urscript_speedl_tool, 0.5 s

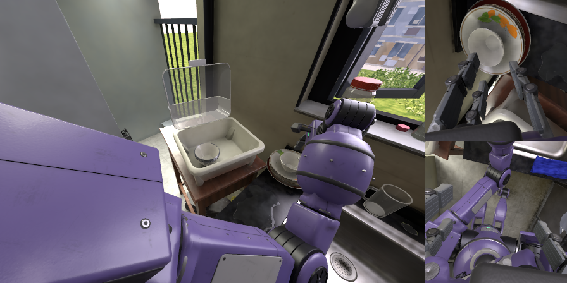R 153 3 75, 0 100 0, 67 0 -74, 128. L 353 394 396, 16 91 39, -33 42 -84, 46. Camera 560, 0 64 77, 100 0 0

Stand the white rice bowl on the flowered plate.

halt
